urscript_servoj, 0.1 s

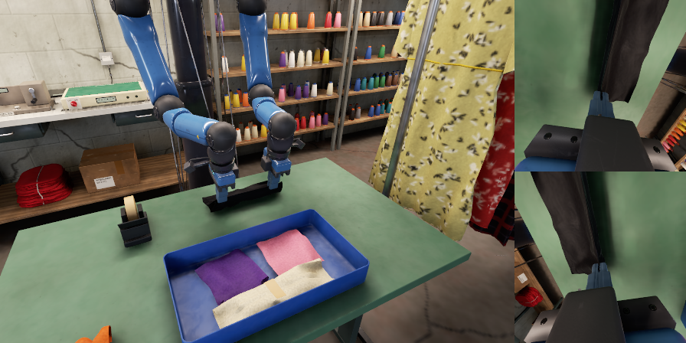R joints -14 26 72 3 -110 -75, 526 -91 57, -22 0 -97, 97 0 -22, 2. L joints -15 26 72 3 -110 -75, 526 84 57, -22 0 -97, -97 0 22, 2. Torso joints 716. Base. Camera 1225 -290 548, -79 36 -49, 42 91 -1
servoj([-0.2459, 0.4478, 1.2582, 0.0593, -1.9234, -1.3056]) # right
rq_move(250) # right
servoj([-0.2592, 0.4538, 1.2488, 0.0605, -1.9181, -1.3005]) # left
rq_move(250) # left
set_torso([0.716])
set_base([0.000, 0.000, 0.0000])

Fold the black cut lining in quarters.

servoj([-0.2352, 0.5370, 1.0585, 0.0692, -1.8710, -1.3194]) # right
rq_move(247) # right
servoj([-0.2459, 0.5384, 1.0590, 0.0712, -1.8661, -1.3168]) # left
rq_move(247) # left
